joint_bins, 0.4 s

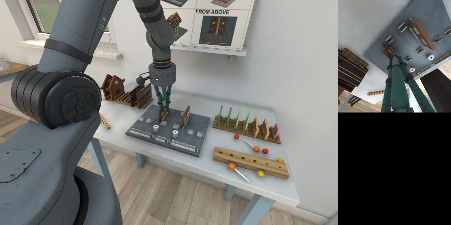R joints -23 31 31 113 -7 35 -18, 576 15 880, 11 0 -99, -1 -100 0, 14. Torso joints 734. Base. Camera 48 -207 1248, 77 29 -56, 36 -93 1

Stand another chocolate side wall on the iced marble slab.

129 127 129 127 130 130 125 59 128 128 128 128
